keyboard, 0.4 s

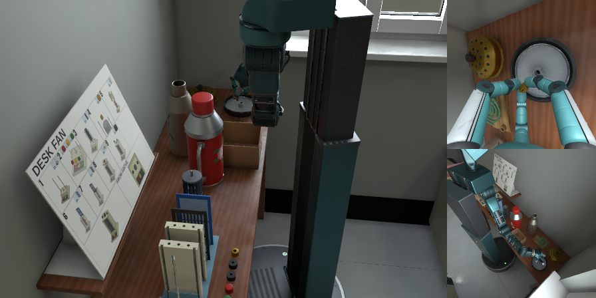R 31 1007 1721, -34 87 36, 60 49 -63, 11, tips 0 -11 149, 13 8 151, -13 8 151. Base. Camera 1094, -2 60 80, 100 3 0

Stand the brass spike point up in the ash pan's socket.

> d13 f5 w14 e2 x11
